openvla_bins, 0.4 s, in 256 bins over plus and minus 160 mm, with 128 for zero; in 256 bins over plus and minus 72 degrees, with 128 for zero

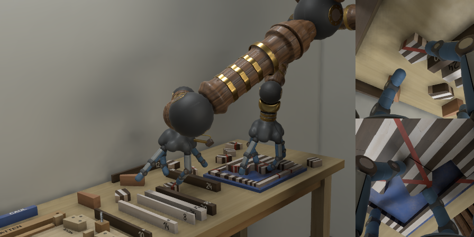R 324 167 1740, -2 93 38, 62 31 -72, 47, tips 0 -33 179, 116 0 177, -1 33 179, -116 0 177. L -17 199 1607, -13 94 31, 61 33 -72, 53, tips 0 36 179, 146 0 157, 0 -37 179, -146 0 158. Base. Camera 590, -4 -98 -21

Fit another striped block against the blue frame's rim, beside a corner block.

128 128 128 128 128 128 60 128 114 134 128 128 128 126 144 135 128 128 128 128 145 133 128 128 128 56 128 124 128 128 128 128 128 132 128 128 128 128 128 128 128
